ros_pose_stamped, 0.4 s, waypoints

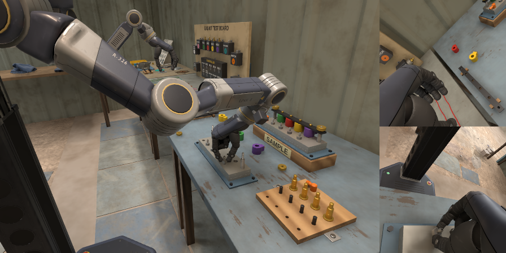R 478 -158 50, 0 0 -100, -86 50 0, 1, tips 16 36 124, 17 59 125, 7 45 63, -10 43 56, -22 42 51. L 439 347 251, 0 0 -100, -98 18 0, 39, tips 15 -20 124, 21 -75 125, 4 -74 125, -12 -75 122, -27 -77 109. Base. Camera 204 -688 425, 28 87 -41, 94 -33 -5
right_pose: {position: {x: 0.4783, y: -0.1578, z: 0.0502}, orientation: {x: -0.498, y: 0.867, z: 0.000, w: 0.001}}
right_gripper: {position: 0.0013}
right_thumb: {thumb_x: 0.0159, thumb_y: 0.0360, thumb_z: 0.1241}
right_index: {index_x: 0.0169, index_y: 0.0594, index_z: 0.1254}
right_middle: {middle_x: 0.0068, middle_y: 0.0453, middle_z: 0.0626}
right_ring: {ring_x: -0.0099, ring_y: 0.0432, ring_z: 0.0558}
right_little: {little_x: -0.0218, little_y: 0.0420, little_z: 0.0509}
left_pose: {position: {x: 0.4387, y: 0.3467, z: 0.2506}, orientation: {x: -0.641, y: 0.768, z: 0.001, w: 0.001}}
left_gripper: {position: 0.0393}
left_thumb: {thumb_x: 0.0146, thumb_y: -0.0199, thumb_z: 0.1244}
left_index: {index_x: 0.0209, index_y: -0.0745, index_z: 0.1250}
left_middle: {middle_x: 0.0041, middle_y: -0.0740, middle_z: 0.1251}
left_ring: {ring_x: -0.0124, ring_y: -0.0751, ring_z: 0.1217}
left_little: {little_x: -0.0273, little_y: -0.0774, little_z: 0.1094}
base: {forward: 0.0000, left: 0.0000, turn_left: 0.000}

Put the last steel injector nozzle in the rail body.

right_pose: {position: {x: 0.4783, y: -0.1581, z: 0.0467}, orientation: {x: -0.454, y: 0.891, z: -0.001, w: 0.002}}
right_gripper: {position: 0.0000}
right_thumb: {thumb_x: 0.0181, thumb_y: 0.0510, thumb_z: 0.1191}
right_index: {index_x: 0.0182, index_y: 0.0454, index_z: 0.1198}
right_middle: {middle_x: 0.0068, middle_y: 0.0448, middle_z: 0.0629}
right_ring: {ring_x: -0.0100, ring_y: 0.0435, ring_z: 0.0555}
right_little: {little_x: -0.0209, little_y: 0.0406, little_z: 0.0515}
left_pose: {position: {x: 0.4383, y: 0.3466, z: 0.2509}, orientation: {x: -0.645, y: 0.764, z: 0.000, w: -0.002}}
left_thumb: {thumb_x: 0.0150, thumb_y: -0.0202, thumb_z: 0.1243}
left_index: {index_x: 0.0209, index_y: -0.0746, index_z: 0.1250}
left_middle: {middle_x: 0.0041, middle_y: -0.0742, middle_z: 0.1251}
left_little: {little_x: -0.0272, little_y: -0.0778, little_z: 0.1094}
base: {forward: 0.0000, left: 0.0001, turn_left: 0.000}
